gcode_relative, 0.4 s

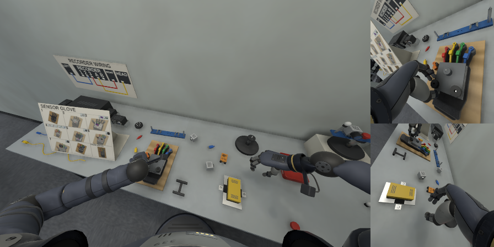R 340 -329 144, 0 -1 -100, 64 77 -1, 30, tips 15 24 125, 24 70 125, 7 70 125, -10 40 66, -21 39 60. L 396 200 68, 0 0 -100, -89 -47 0, 31, tips 15 -23 124, 24 -70 125, 6 -70 126, -10 -40 66, -21 -39 60. Base. Head 0 48. Camera 129 1 689, 67 0 -74, 0 -100 0

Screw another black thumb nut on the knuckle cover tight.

T1 G91 G1 X0.0 Y0.0 Z0.0 A0.0 B0.0 C0.0 S30.4
T2 G91 G1 X0.0 Y0.0 Z0.0 A0.0 B0.0 C0.0 S16.5
T2 M100 (thumb) 0.0 -3.2 0.1
T2 M100 (index) 0.0 9.2 0.1
T2 M100 (middle) 0.1 11.7 0.8
